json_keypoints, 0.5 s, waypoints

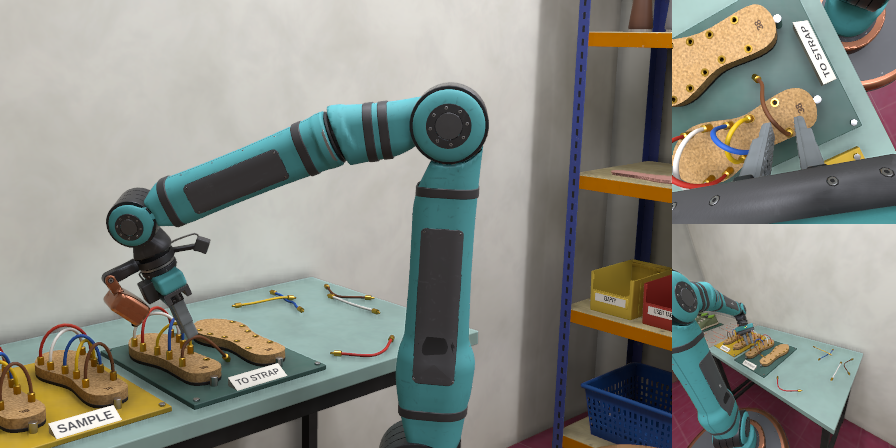R 394 254 104, -9 -36 -93, -98 20 2, 24. Camera -980 1003 627, 77 -61 -21, -62 -79 1
{"arm": {"points": [404.6, 297.3, 215.3, 415.8, 249.5, 103.5, 372.4, 258.3, 104.2]}}

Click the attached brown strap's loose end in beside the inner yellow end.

{"arm": {"points": [424.2, 235.3, 226.8, 411.2, 204.4, 109.4, 390.0, 243.3, 109.9]}}
